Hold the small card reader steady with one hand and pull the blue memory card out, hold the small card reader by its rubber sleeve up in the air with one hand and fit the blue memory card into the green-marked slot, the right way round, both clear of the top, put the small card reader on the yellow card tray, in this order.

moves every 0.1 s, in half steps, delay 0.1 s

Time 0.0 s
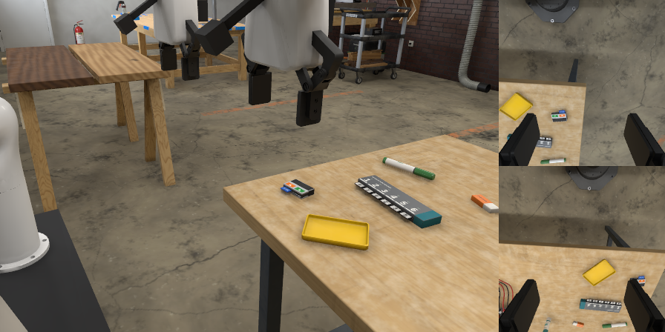C525 R510539369500600500446500584089e474485269 L467543441500600500446500584089e362491432

hold
L503498501
L511494504503498501500
L526488508505496502500e532484474
L545484507511494504500e556476458
L566482509512494506500e582474448
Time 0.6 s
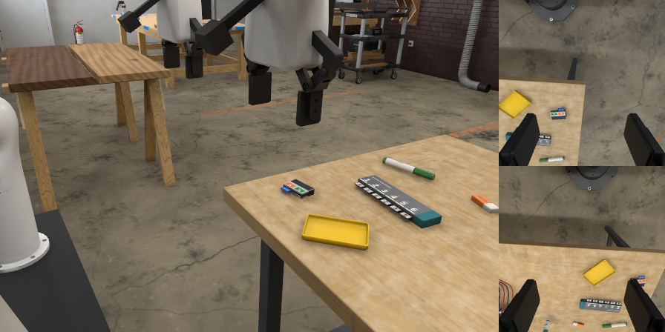C525 R510539369500600500446500584089e474485269 L470541442499600502445498584089e365489430

L588490507512494507500e607476445
L606508510511494510500e633486448
L621534507509496514500
L629566512502498514500
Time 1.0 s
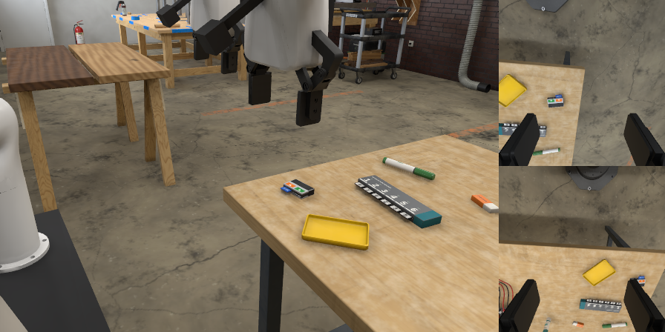C525 R510539369500600500446500584089e474485269 L487539443494599510442489580089e386485419

L629596516496498515500e665546498
L623624522489498514500e659566522
L609644526482498513500e644582543
L590650531478498510500e620592552
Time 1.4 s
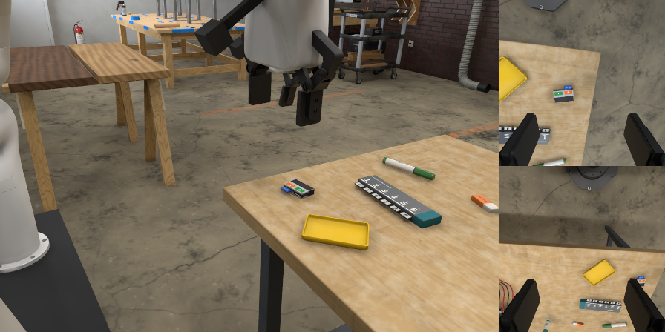C525 R510539369500600500446500584089e474485269 L516561447481598506443484580089e428498420

L571644528474496506500e595594557
L550632527473494504500e570588555
L534606526478494501500e547574549
L522574518484496499500
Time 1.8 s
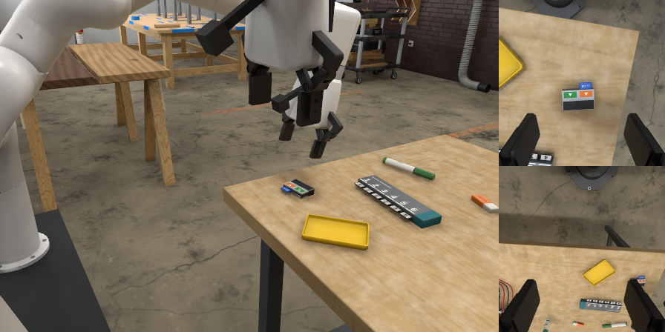C525 R510539369500600500446500584089e474485269 L529590452475596488441495580089e444517431

L511546510490496498500
L505518506
hold
L502498499
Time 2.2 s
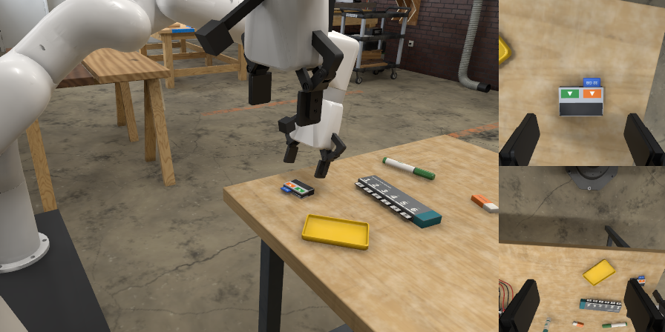C525 R510539369500600500446500584089e474485269 L531598455476595482439500579089e446521434

hold
L500502500
L500512500
L497528499498500501500
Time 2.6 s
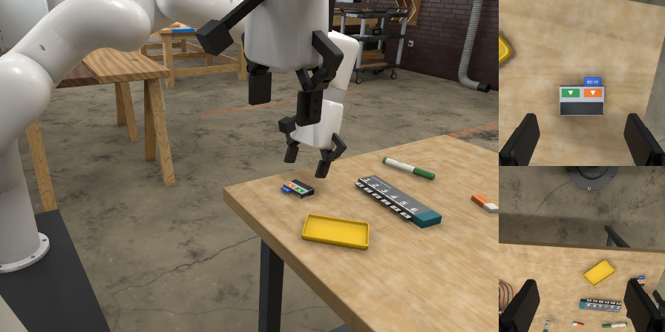C525 R510539369500600500446500584089e474485269 L532598454476596482439500579089e446521434

L497538499
L498536501500500500485
L500528500
L499522498
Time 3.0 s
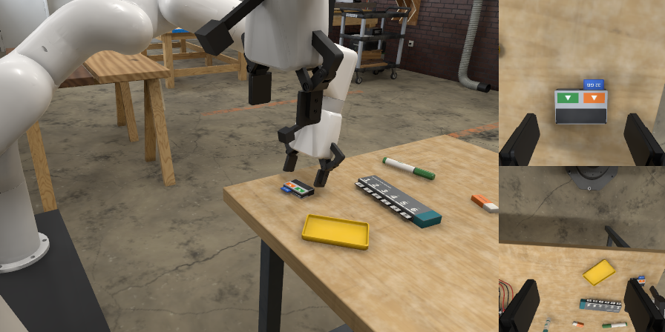C525 R510539369500600500446500584089e474485269 L531604455476595482439500579089e447522435

hold
L500506500
hold
L500500500500500500460
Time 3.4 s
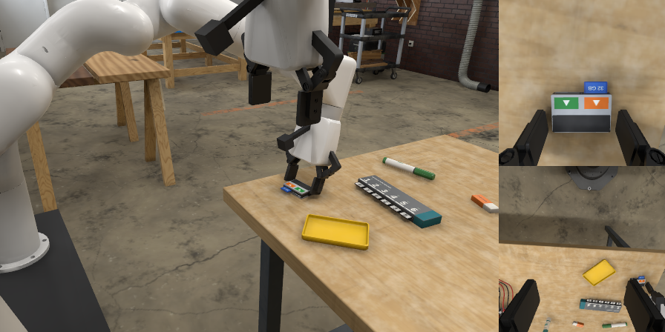C525 R510539369500600500446500584089e474485269 L531607454476595482439500579074e447523435

L500500500500500500460
L500500500500500500460
L500500500500500500460
L500500500500500500490
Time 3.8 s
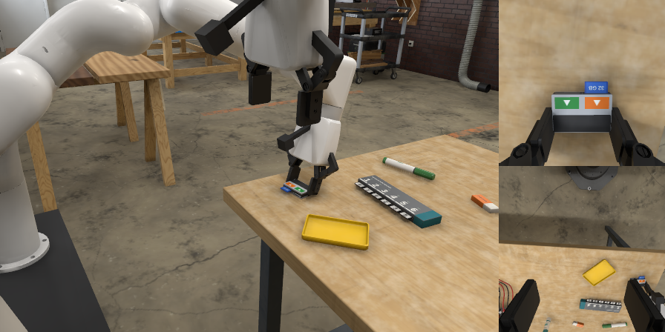C525 R510539369500600500446500584089e474485269 L531607454476595482439500579059e447523435

L500500500500500500490
L500500500500500500490
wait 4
R507504510496514506460 L497488499500498500500
R515510522493528512460 L496476497498496501500
R522516527492536515460 L496470497495490504500
R521512526494536516460 L495474494493484508500
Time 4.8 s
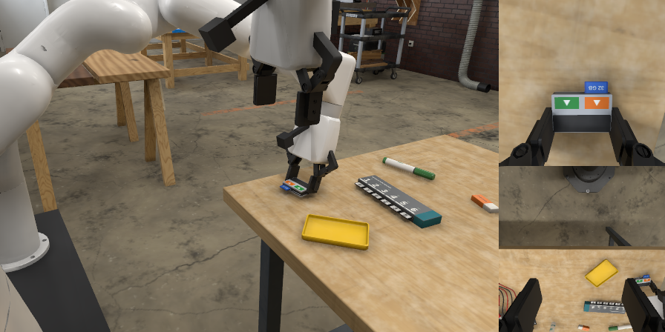C525 R511540371496600498454500589079e475484274 L531605454477595481438500579059e447521434

R522510527495538518475 L495476494492482511500
R520514528495536518500 L498472496493482508500
R518514529497536517500 L497474495491480509500
R517512527499536516500 L496476495491480509500
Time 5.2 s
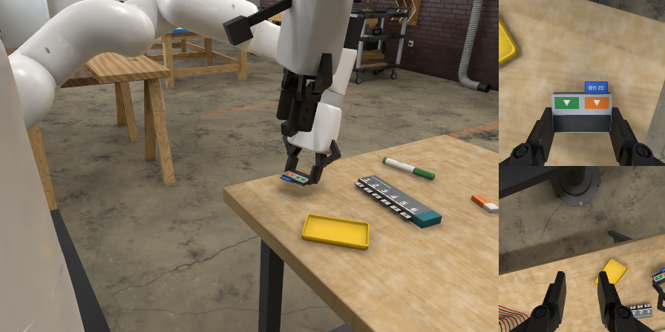C525 R515542377483599496479500598036e479485284 L530599453474593474429500571059e447523436

R518512529500536518500 L497476495491480509500
R515514528500534518500 L497474495490482507500
R520512528502536519500 L498476492490482507500
R516514530504536518500 L498476492490480507500
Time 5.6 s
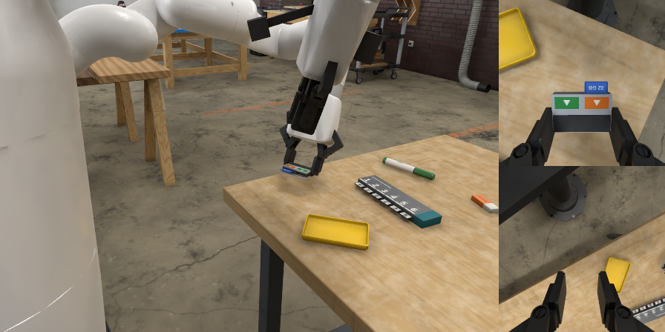C525 R519545383470595502508501600036e484487292 L529594452473589463419500559059e448527439

R518512529506536517500 L500474491490480507500
R516514530506536517500 L501474493490480507500
R516514530506536517500 L500476491489482505500
R516514530508536516500 L501476488489482505500
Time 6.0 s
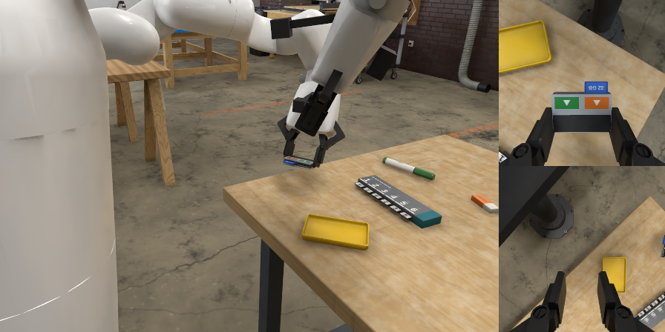C525 R522547389461591512530500595036e485488294 L530589450475586455412500548059e448528441

R516512530509536514500 L502474490489480505500
R516514530509536515500 L503476492489480505500
R514516531509536515500 L502478490488480503500
R516514530511536515500 L504474485488482503500
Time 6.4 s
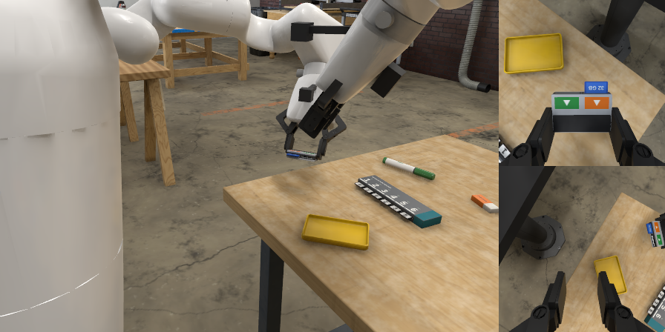C525 R525550395456586527553500585036e487488295 L530584448479581445406499535059e447528443

R514514531512536512500 L502476486488480503500
R514514531514536511500 L503478488488480503500
R513514532514536511500 L505478487487480501500
R514514533516536510500 L508478485487482501500
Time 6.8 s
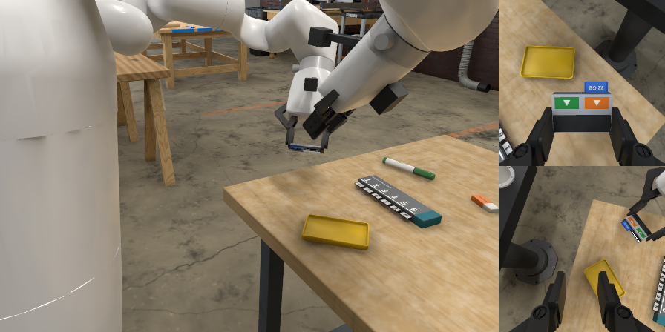C525 R529554402458578547575501566036e486488293 L531578445486575436402500520059e443522445

R512514534515536508500 L506482484487480501500
R509514533517536508500 L509480481489480501500
R507516534517538508500 L508482479489480501500
R506518532518536505500 L509484481489480501500
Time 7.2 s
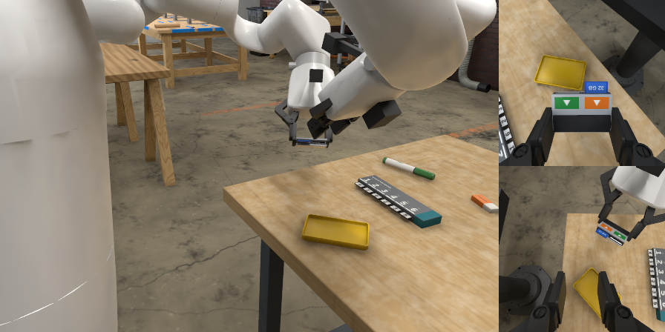C525 R532557409467569564589501545036e485487292 L532575441495569428400500507059e439517444

R505516533517536503500 L507488481488480499500
R505516533517536503500 L509486481488480499500
R500518533514530502500 L509488476488482499500
R500520529512522501500 L509492481490484498500
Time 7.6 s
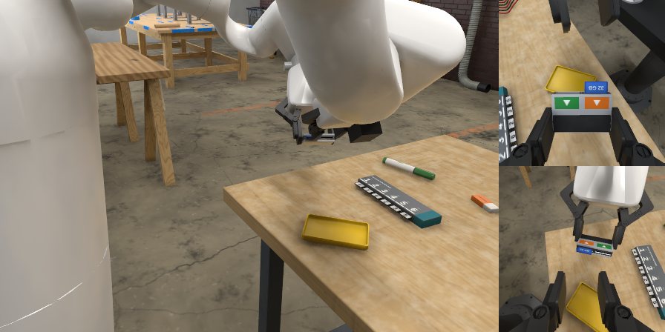C525 R533560416483560578598501521036e484487293 L534572437505563423400500493059e435511443

R498512519506514499500 L506496488
R496504511 L503498496497496499500
R499498503
hold
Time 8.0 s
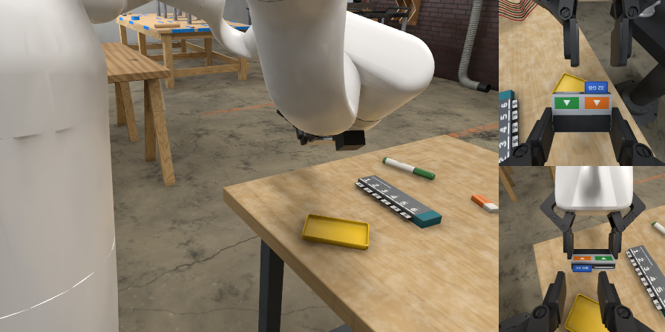C525 R533562419489557581599500513036e484488295 L535571435510560421401500487059e434510442

R498502501
R498504510
R497510517
R496514520
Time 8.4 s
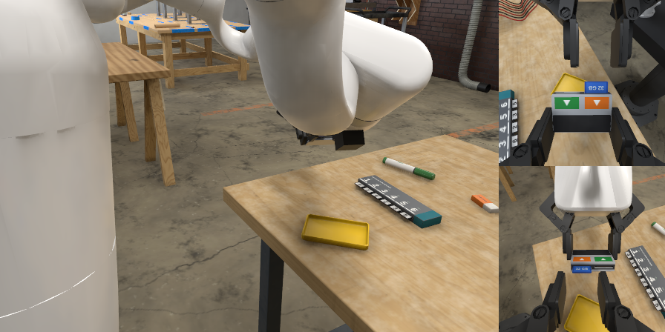C525 R533563420489557581599500513036e484488297 L535571435510560421401500487059e434510442

R498512519
R499510516
R497508512
hold
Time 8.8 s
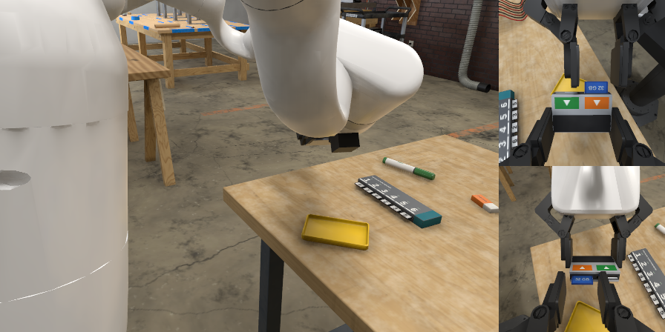C525 R533566424489557581599500513036e485489300 L535571435510560421401500487059e434510442

R501500502
hold
R500500500500500500464
hold
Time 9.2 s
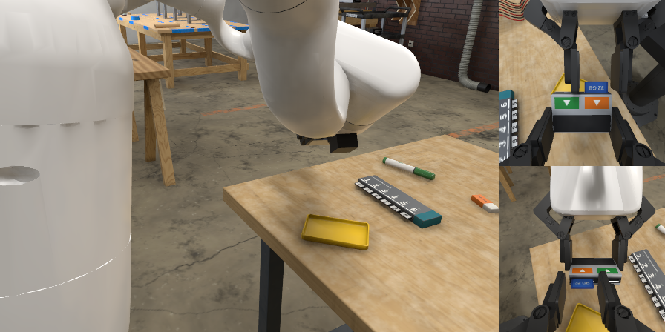C525 R533566424489557581599500513036e485490300 L535571435510560421401500487059e434510442

hold
hold
R500500500
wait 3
R500496496
R502494490
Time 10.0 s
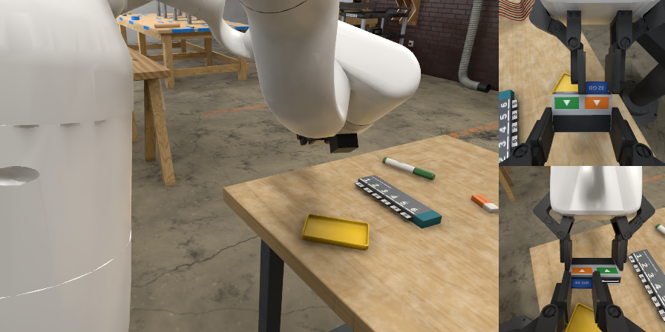C525 R533566424489557581599500513023e485490300 L535571435510560421401500487059e434510442

R503488483
R503484479
R505478473
R504478471
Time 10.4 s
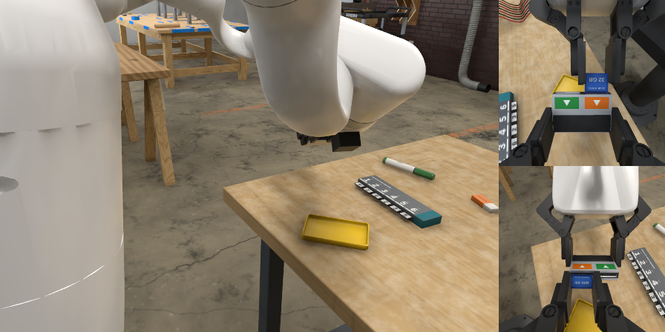C525 R533563421490557581599500513023e484488296 L535571435510560421401500487059e434510442

R508482474
R511486481
R524494491
R531498501
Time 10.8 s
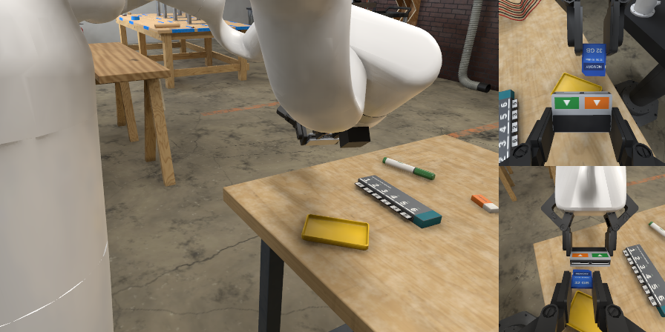C525 R536560416490557581599500513023e483487293 L535571435510560421401500487059e434510442

R528506513
R522510518
R512510516
R506510513
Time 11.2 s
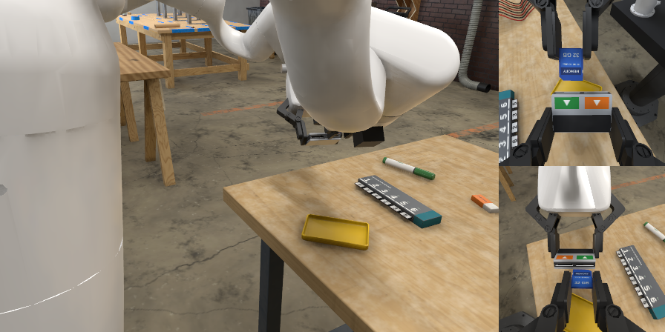C525 R540561419489557581599500513023e485488296 L535571435510560421401500487059e434510442

hold
hold
hold
R500502504501498502500
R499504507
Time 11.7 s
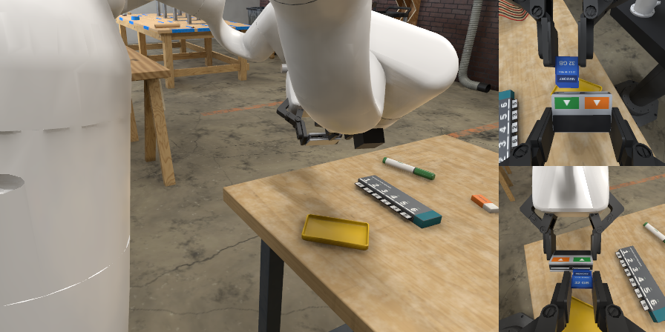C525 R541562420489557581599500513023e486489298 L535571435510560421401500487059e434510442

R500506509501498502500
R497506508
R499508512
R498512514
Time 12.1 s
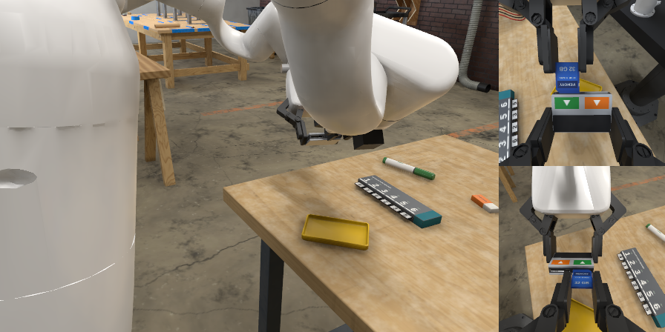C525 R541563422488557581599501514023e487490299 L535571435510560421401500487059e434510442

R498512514
R496510515
R496510515
R496510515
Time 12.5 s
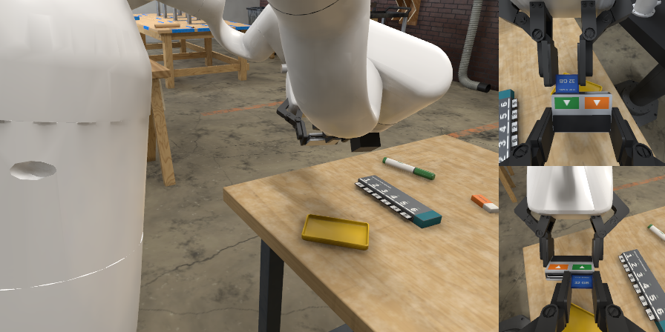C525 R540565425488557582599501514023e488491303 L535571436510561421401500487059e434510443

R496510511
hold
R498500501
R498498496
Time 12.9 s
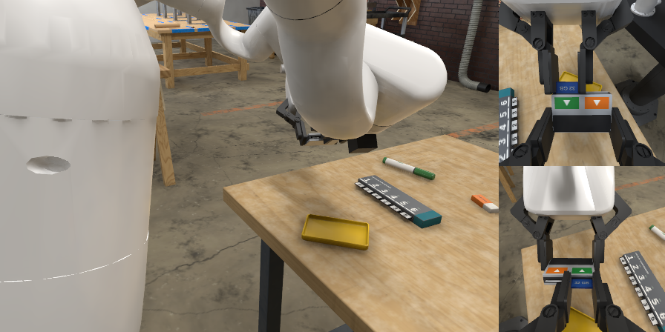C525 R540566426488557582599501514023e488492304 L535571436511561421401500487059e434510443

R500498496
R500498496
hold
R499498498
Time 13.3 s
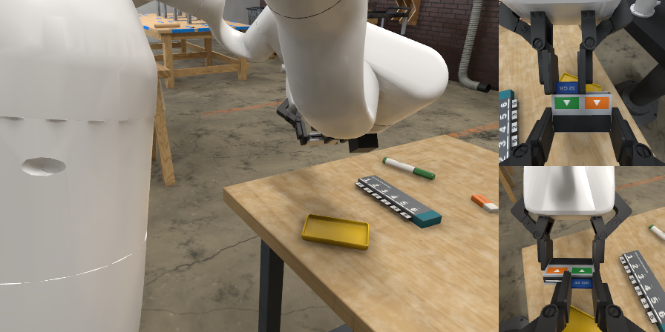C525 R540566425488557582599501514023e488491303 L535571435510560421401500487059e434510442

hold
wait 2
R500500500500500500517
hold
hold
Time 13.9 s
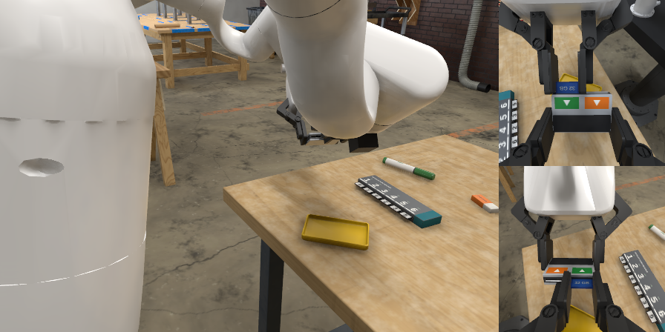C525 R540566425488557581599501514034e488491303 L535571435510560421401500487059e434510442

hold
R501498497500500500540
R502490486500500500540
R505480469500500500540
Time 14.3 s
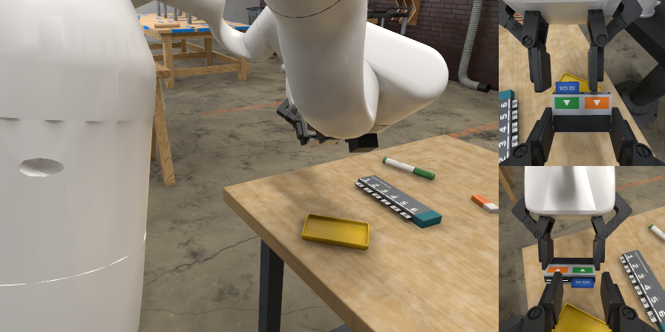C525 R540565425488557581599501514056e488491302 L535571435510560421401500487059e434510442

R511472453500500500524
R512470441
R514466427
R520462415
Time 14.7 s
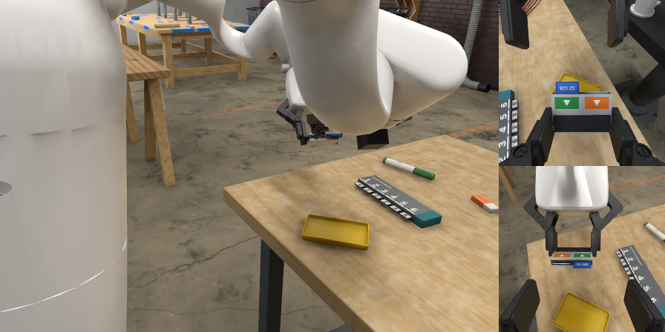C525 R541561417488557581599501514089e486488295 L535571435510560421401500487059e434510442

R521462408
R521466408
R524468405
R525470407
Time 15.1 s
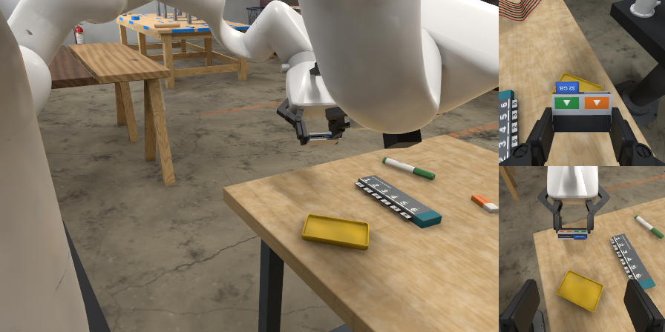C525 R546552396488556582599500514089e479485278 L535571435510560421401500487059e434510442

R522474410e480500443
R521476417
R517484432
R516486444
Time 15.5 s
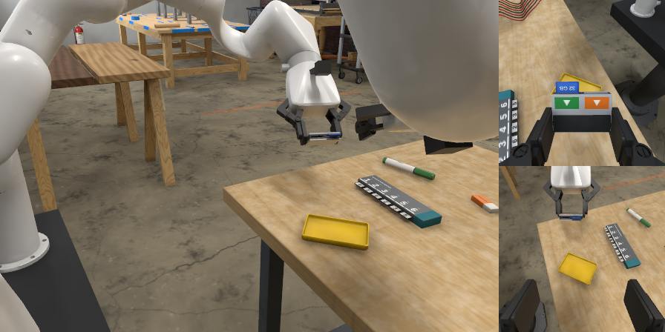C525 R550547378488557582599501514089e475485268 L535571435510560421401500487059e434510442

R509492467
hold
hold
hold
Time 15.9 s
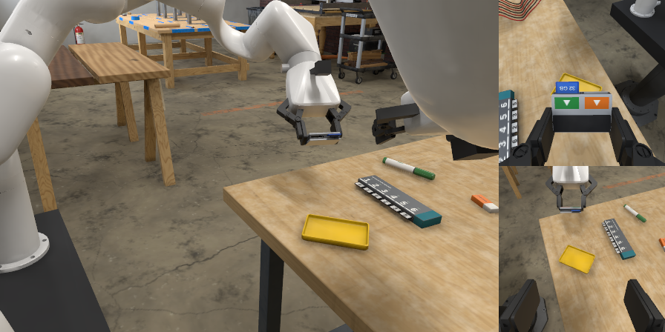C525 R552545372488557582599501514089e474485266 L535571435510560421401500487059e434510442

hold
hold
L503512483510504502500
R500500500 L508524465521510501500
L513532448528516502500
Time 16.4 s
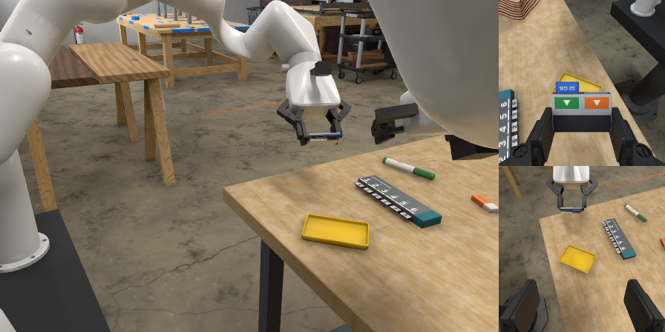C525 R552546373488557581599501514089e474485266 L535572435510562422401500488059e434510442

L513536452531518501500
L514542454531518501500
L512546450531518501500
L514546456532516498500
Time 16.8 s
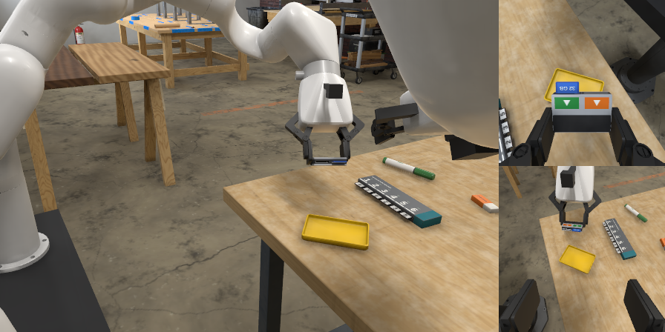C525 R552546373488557581599501514089e474485266 L538579425500577436400500500059e438510435

L514548460534516497500
L517554465531516496500e518508454
L517558470531518496500
L516552482529516495500
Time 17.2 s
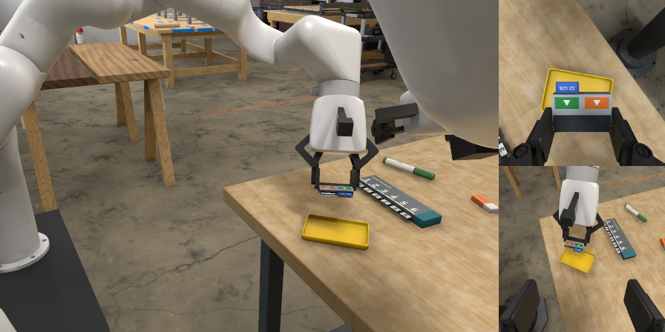C525 R552546372488557581599501514089e474485266 L541591415494590457401500514059e443512424

L515544491524512495500
L509528496515508495500
L504512498
hold
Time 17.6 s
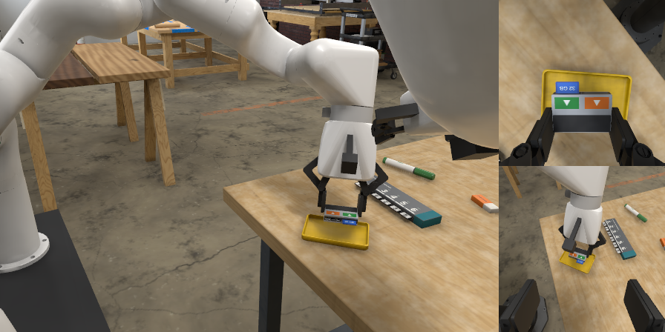C525 R552546373488557581599501514089e474485266 L544599413494595471402500522059e444513421

hold
hold
hold
L496508500
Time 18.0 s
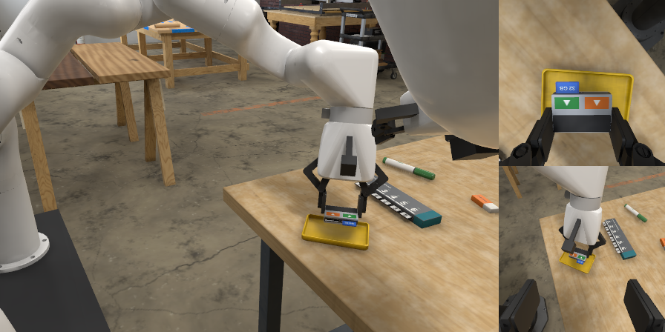C525 R552546372488557581599501514089e474485266 L544599413494595471402500521059e444513421

L491516500
L491524500
L498524501
L501522502
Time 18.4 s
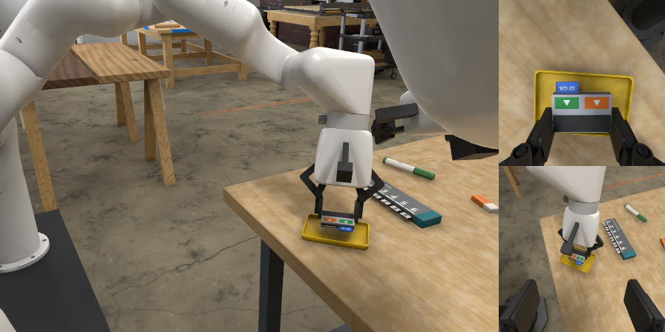C525 R552546373488557581599501514089e474485266 L542602413494595471402501521059e444513421

L500520500
L500514500
L500510500
hold
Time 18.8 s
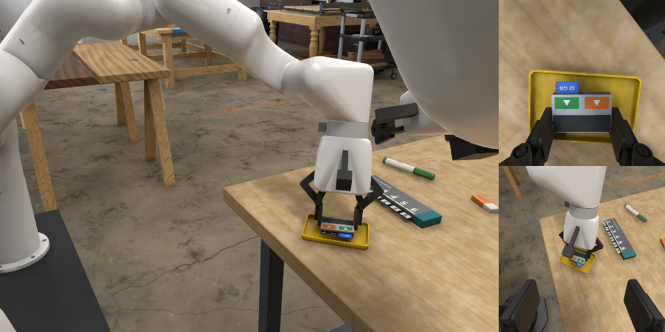C525 R552546373488557581599501514089e474485266 L543606413494595471402501521059e445514421

L500502500
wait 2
L500502500500500500510
L500502500500500500507
hold
